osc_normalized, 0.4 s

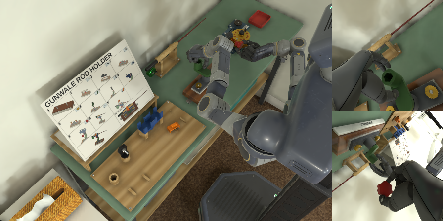R 430 -335 200, 100 0 0, 0 97 -26, 19, tips 15 23 124, 15 69 125, 6 45 63, -10 43 56, -22 42 51. L 560 -195 118, 2 -2 -100, -100 2 -2, 56, tips 15 -11 124, 23 -82 126, 6 -82 125, -10 -41 61, -22 -40 55. Base. Camera 22 683 1252, 35 -42 -83, -77 -64 0

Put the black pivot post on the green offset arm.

[0.000, 0.000, 0.000, 0.000, 0.000, 0.000, 0.93, 0.000, 0.000, 0.000, 0.000, 0.000, 0.000, 0.000, 0.000, 0.000, 0.000, 0.000, 0.000, 0.000, 0.000, 0.000, -0.002, 0.038, 0.143, 0.000, 0.000, 0.000, -0.17, 0.000, 0.000, 0.000, 0.000, 0.000, 0.000, 0.000, 0.000, 0.000, 0.001, 0.001, 0.017, 0.005, 0.003, 0.023, 0.000, 0.000, 0.000]
